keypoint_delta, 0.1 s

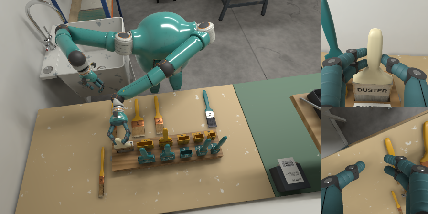R -404 830 575, 0 100 -1, 98 0 -22, 34, tips 0 -26 145, 12 25 146, -12 25 146. L -237 835 267, 13 7 -99, -99 1 -13, 20, tips 0 18 144, 12 -19 146, -12 -18 145. Base. Camera 1010, -4 88 47, 100 5 0

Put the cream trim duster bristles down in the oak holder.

R500500500t500501500i500500500m500499500 L500505500514499501485499497t500480491i500516494m500515494 B500500500
